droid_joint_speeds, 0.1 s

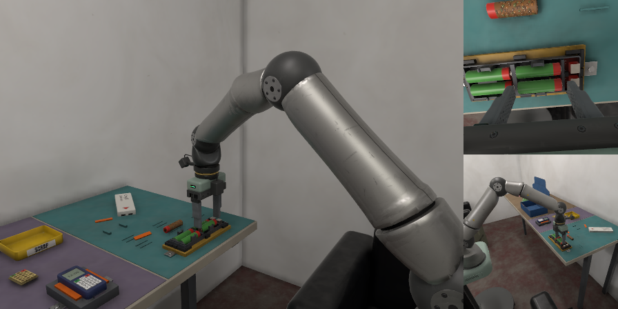R joints 3 40 -21 83 15 60 -26, 609 -167 52, 1 -1 -100, -1 -100 1, 72. Torso joints 404. Base. Camera 60 512 436, 55 -80 -23, -82 -57 0

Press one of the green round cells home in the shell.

[0.21, 0.08, 0.01, -0.16, 0.01, 0.07, -0.17, 0.35, 0.000, 0.000, 0.000, 0.00]
